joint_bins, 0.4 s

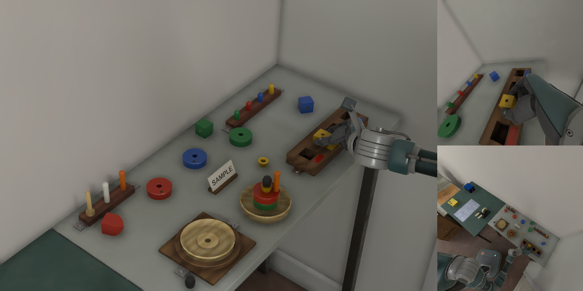R joints -34 20 28 109 -25 -55 140, 300 -560 44, 72 -33 -61, -44 -90 -3, 16, tips 15 25 124, 15 68 125, 6 45 63, -10 43 56, -22 42 51. Torso joints 771. Base. Camera 310 770 1077, 14 -76 -63, -98 -19 2

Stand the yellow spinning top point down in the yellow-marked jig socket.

128 128 128 128 128 128 128 58 128 122 129 128 134 129 128 128 128 128 128 128 128 128 128 128 128 128 128
